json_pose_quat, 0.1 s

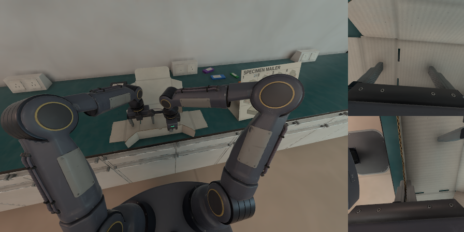R 411 -72 54, 3 0 -100, 100 -2 3, 3. L 509 81 24, 0 -1 -100, -3 -100 1, 110. Base. Camera 50 -16 573, 65 -13 -75, -20 -98 0
{"right": {"position": [0.411, -0.072, 0.054], "rotation": [0.012, 0.713, 0.701, 0.011], "gripper": 0.003}, "left": {"position": [0.509, 0.081, 0.024], "rotation": [0.005, 1.000, -0.014, 0.000], "gripper": 0.110}, "base": [0.000, 0.000, 0.000]}

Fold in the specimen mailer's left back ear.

{"right": {"position": [0.411, -0.073, 0.053], "rotation": [0.012, 0.714, 0.700, 0.010], "gripper": 0.000}, "left": {"position": [0.514, 0.111, 0.042], "rotation": [0.072, 0.997, -0.014, 0.000], "gripper": 0.070}}
